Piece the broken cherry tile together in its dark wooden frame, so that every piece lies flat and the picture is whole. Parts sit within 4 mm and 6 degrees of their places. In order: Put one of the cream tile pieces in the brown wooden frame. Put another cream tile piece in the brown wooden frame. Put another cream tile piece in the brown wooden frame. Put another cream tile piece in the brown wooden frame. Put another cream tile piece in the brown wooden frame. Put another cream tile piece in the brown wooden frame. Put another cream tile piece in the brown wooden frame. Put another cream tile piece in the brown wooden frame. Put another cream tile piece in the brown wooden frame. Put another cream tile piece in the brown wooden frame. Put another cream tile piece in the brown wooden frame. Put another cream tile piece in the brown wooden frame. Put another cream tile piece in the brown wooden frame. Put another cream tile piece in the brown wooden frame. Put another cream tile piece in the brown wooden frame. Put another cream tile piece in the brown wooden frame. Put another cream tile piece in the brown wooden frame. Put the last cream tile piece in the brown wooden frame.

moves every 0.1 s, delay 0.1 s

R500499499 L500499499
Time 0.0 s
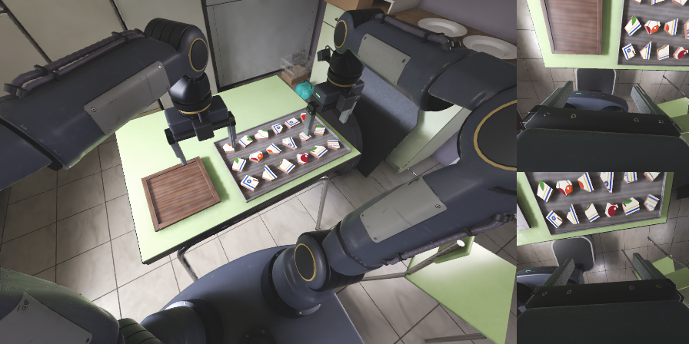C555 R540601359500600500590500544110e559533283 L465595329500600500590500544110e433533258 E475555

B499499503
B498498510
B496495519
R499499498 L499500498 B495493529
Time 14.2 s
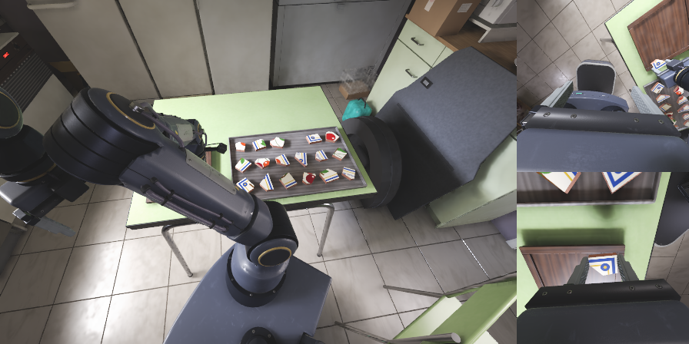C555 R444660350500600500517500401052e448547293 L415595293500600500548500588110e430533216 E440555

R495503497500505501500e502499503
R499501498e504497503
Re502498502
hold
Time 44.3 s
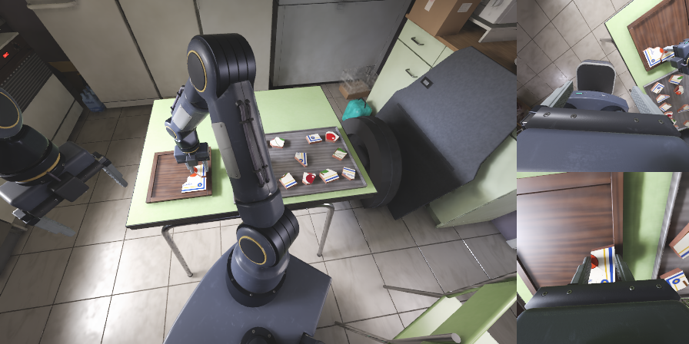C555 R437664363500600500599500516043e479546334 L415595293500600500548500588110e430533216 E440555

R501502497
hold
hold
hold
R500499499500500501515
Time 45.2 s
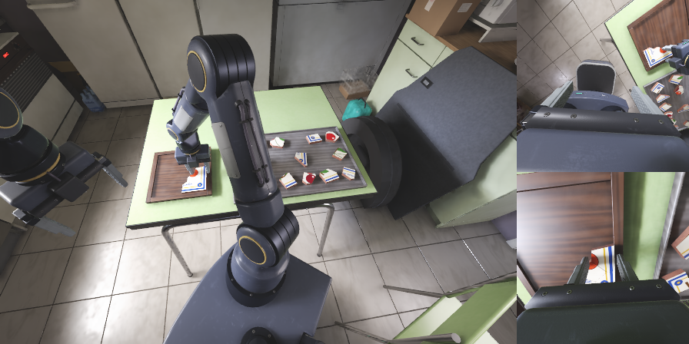C555 R437665363499600500599501516056e479546334 L415595293500600500548500588110e430533216 E440555

hold
hold
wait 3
R501493499
R502487499501500500512
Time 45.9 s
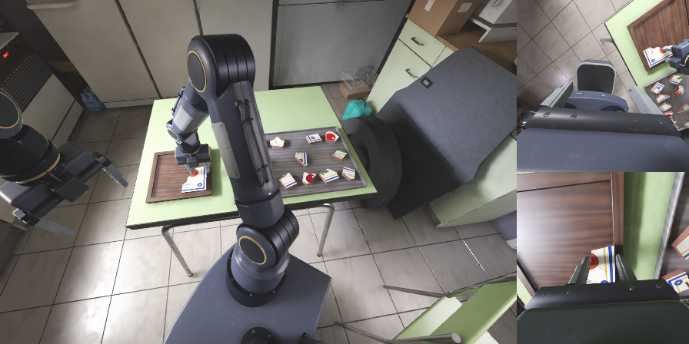C555 R438665363500600500599500516048e480546334 L415595293500600500548500588110e430533216 E440555

R508483501501498500500
R518483503500494500500
R531488506500490500500
R543494509500486499500
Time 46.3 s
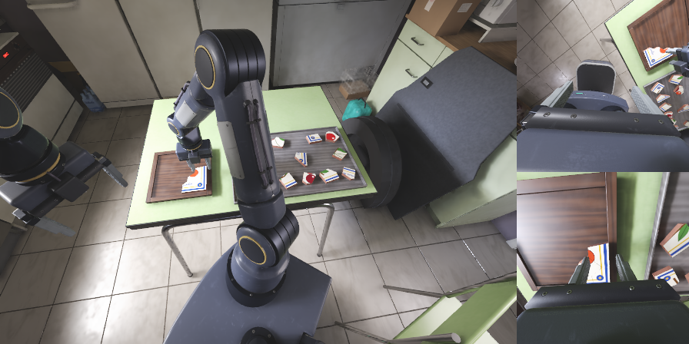C555 R443658364499600500598501521058e488542331 L415595293500600500548500588110e430533216 E440555

R554498511500483499500
R562499513500480500500
R566499513500479500500
R566499513500479500500
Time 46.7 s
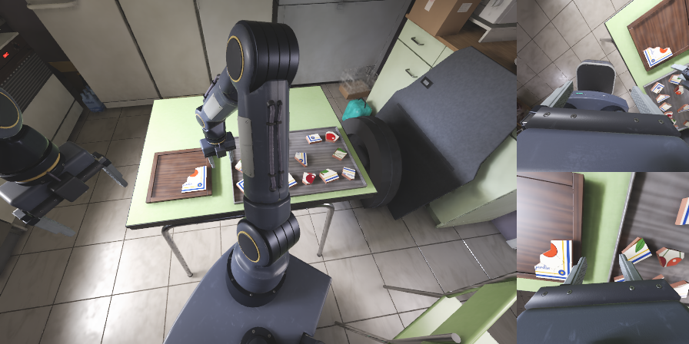C555 R467658370499600500589500546060e501540329 L415595293500600500548500588110e430533216 E440555

R559502512500481500500
R550505510500483499500
R540507508501486499500
R531508506501490499500
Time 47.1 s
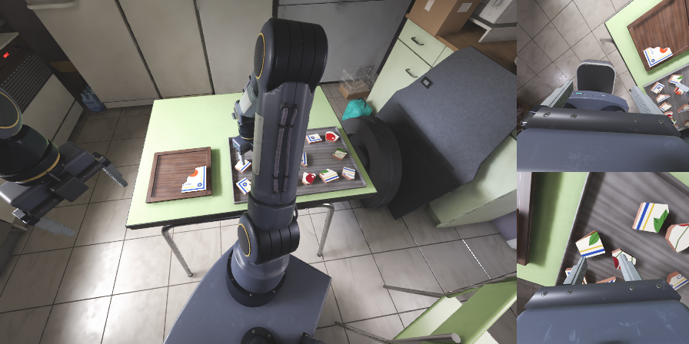C555 R492660376500600500572500570060e507540329 L415595293500600500548500588110e430533216 E440555

R521507504500493500500
R513506502500495500500
R508503501
R504501499
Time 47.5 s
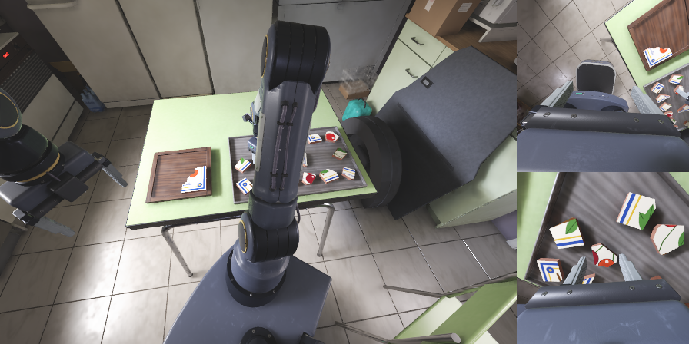C555 R498663378500600500566500575060e508541331 L415595293500600500548500588110e430533216 E440555

hold
hold
hold
R501504500
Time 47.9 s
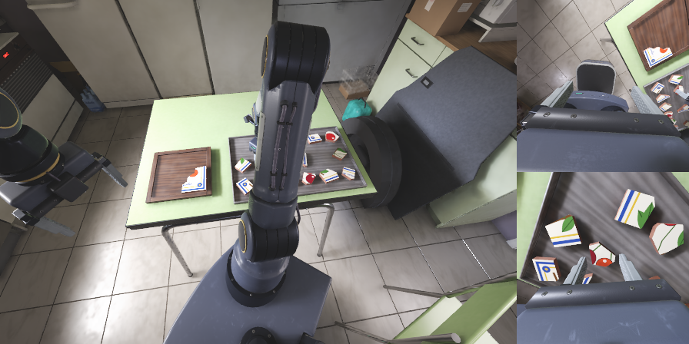C555 R499663378500600500566500575060e508541332 L415595293500600500548500588110e430533216 E440555

R501509500
R501511499
R501509498
hold
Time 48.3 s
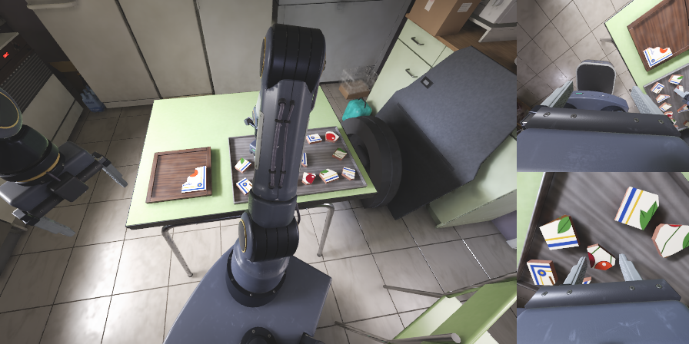C555 R499668378500600500566500575060e507543335 L415595293500600500548500588110e430533216 E440555

R500501499
hold
R500499499500500500478
hold
hold
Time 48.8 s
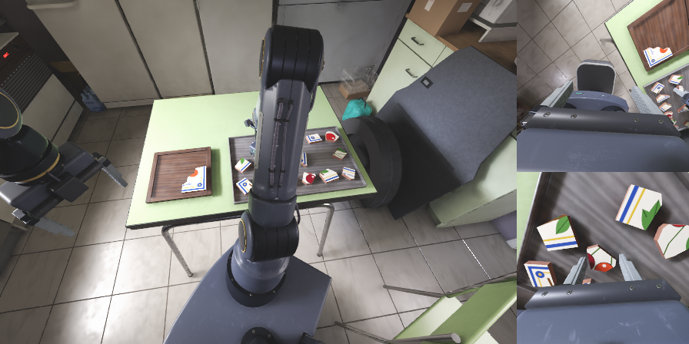C555 R499668378500600500566500575060e507544335 L415595293500600500548500588110e430533216 E440555

hold
hold
hold
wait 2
R500491499
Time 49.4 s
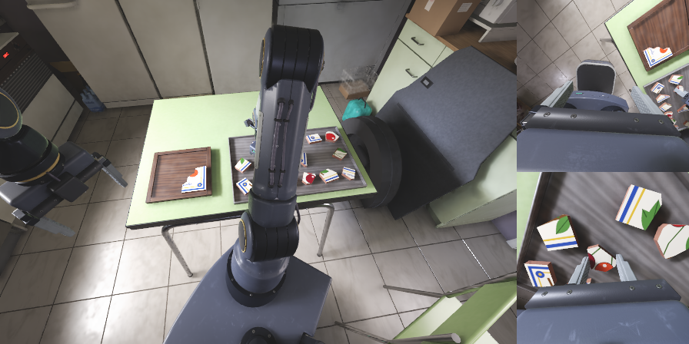C555 R499668378500600500566500575049e507544335 L415595293500600500548500588110e430533216 E440555

R499483499
R493479498500499500500
R483480496500498500500
R470482494500497500500
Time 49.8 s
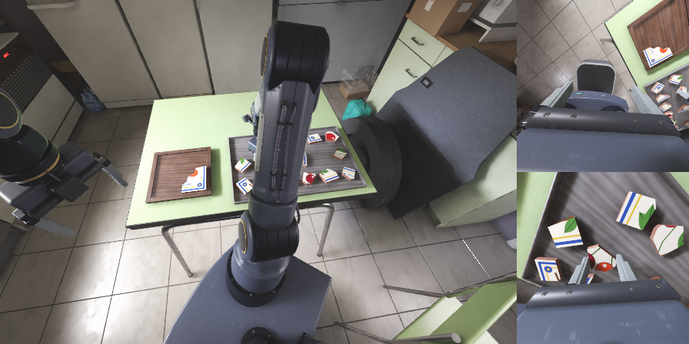C555 R495660377500600500565500576049e508540330 L415595293500600500548500588110e430533216 E440555

R459486492500497500500
R448492490500496500500
R439496489500495500500
R436499488500494500500
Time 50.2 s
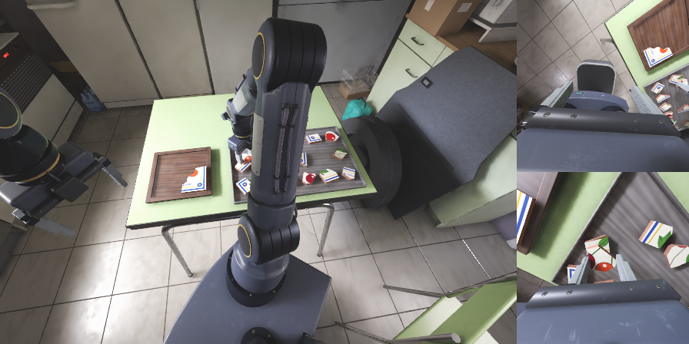C555 R474657374500600500561500579049e503540330 L415595293500600500548500588110e430533216 E440555

R435499488500494501500
R436499488500495501500
R437499488500495500500
R443500489500495500500
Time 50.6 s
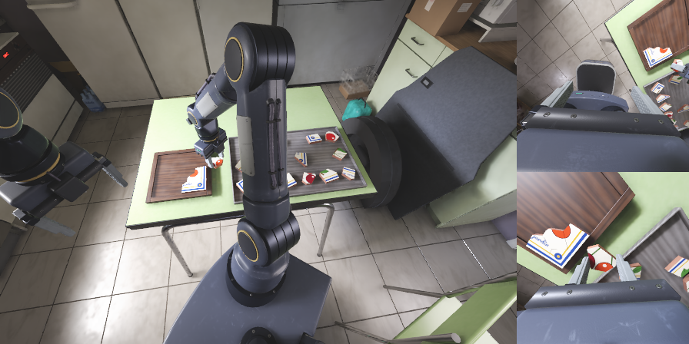C555 R444657368501600500553500585049e491543334 L415595293500600500548500588110e430533216 E440555

R451502490501496501500
R463505492501497501500
R471508494500497501500
R480508496
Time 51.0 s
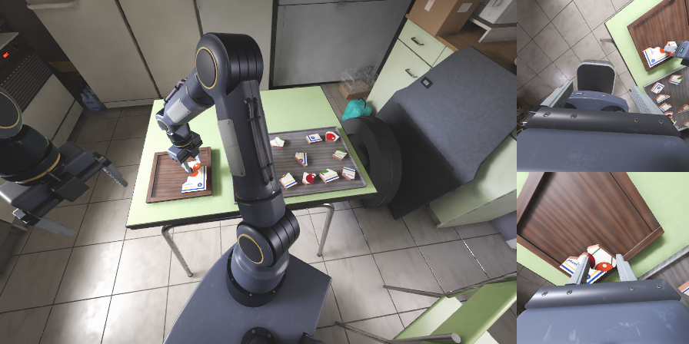C555 R430659365500600500550500587049e480547336 L415595293500600500548500588110e430533216 E440555

R487506497
R493502498
R497500498
hold
